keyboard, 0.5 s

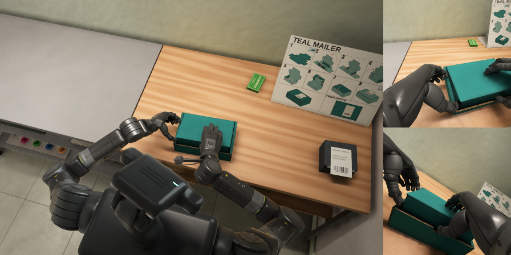R 14 1089 543, -5 90 44, 19 -43 88, 56, tips 16 12 125, 21 82 126, 4 84 125, -12 82 122, -28 85 109. L -104 1101 594, 57 82 -11, -14 -3 -99, 72, tips 17 -3 124, 21 -91 125, 4 -90 125, -13 -89 122, -28 -92 108. Base. Camera 1969, -3 88 48, 100 4 0

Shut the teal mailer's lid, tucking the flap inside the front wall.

R> a4 f7 s6 k17 e1 j1 x1 thumb -5 -3 0 middle 0 -1 0 L> a38 r37 s1 thumb 0 2 -1 index 0 -1 0
